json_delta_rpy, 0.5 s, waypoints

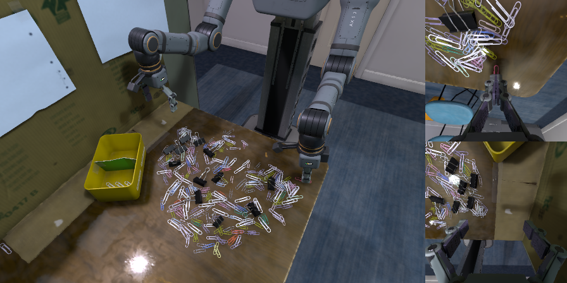R 571 -230 130, 0 0 -100, 0 -100 0, 106. L 518 298 19, -5 16 -99, -96 -27 0, 0. Camera 988 286 636, -54 -39 -75, -54 84 -4

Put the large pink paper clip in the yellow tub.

{"right": {"position": {"x": -0.3, "y": -0.3, "z": -0.1}}, "left": {"position": {"x": -1.3, "y": 17.8, "z": -5.5}, "rotation": {"roll": 0.3, "pitch": 0.0, "yaw": -7.7}}}
